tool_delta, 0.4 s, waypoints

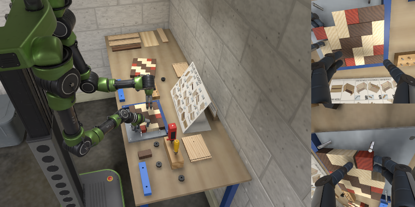R -83 1290 1119, 21 93 30, -93 29 -22, 48, tips 0 -33 146, 12 32 146, -12 32 147. L -41 1208 1273, 0 100 0, -1 0 100, 96, tips 0 57 145, 12 -56 147, -12 -56 147. Base. Camera 1345, 0 69 72, 100 0 0

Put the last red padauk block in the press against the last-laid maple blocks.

R499490503500500500501t500500500i500499500m500500500 L501500500500500500499t500500500i500500500m500500500 B500500500
